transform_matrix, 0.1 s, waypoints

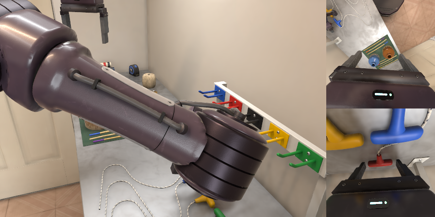R 468 -506 18, 37 -48 -79, 80 59 1, 90. L 509 -63 388, 0 0 -100, 0 100 0, 110. Camera -171 -516 547, 85 27 -45, 30 -95 0
right matrix: -0.467 0.804 0.367 0.468 0.643 0.594 -0.484 -0.506 -0.608 0.010 -0.794 0.018; gripper: 0.090
left matrix: -1.000 0.001 0.000 0.509 0.001 1.000 0.001 -0.063 0.000 0.001 -1.000 0.388; gripper: 0.110

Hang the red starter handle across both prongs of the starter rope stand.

right matrix: -0.463 0.809 0.362 0.468 0.640 0.588 -0.495 -0.506 -0.613 0.003 -0.790 0.018; gripper: 0.050
left matrix: -1.000 0.001 0.001 0.509 0.001 1.000 0.000 -0.063 -0.001 0.000 -1.000 0.388
